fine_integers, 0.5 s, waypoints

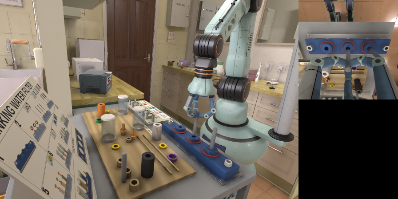R 268 74 138, 0 0 -100, 52 86 0, 9, tips 0 -13 131, 11 6 132, -11 6 131. Base. Camera 719 475 382, -49 -82 -31, -87 50 6
26838,7441,13791,-8411,-30235,7,897,0,-1264,13148,1061,601,13158,-1102,615,13146,0,0,0

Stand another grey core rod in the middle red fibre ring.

26695,7386,13328,-8411,-30227,14,0,0,-908,12879,535,301,12831,-474,241,12759,-22,9,0
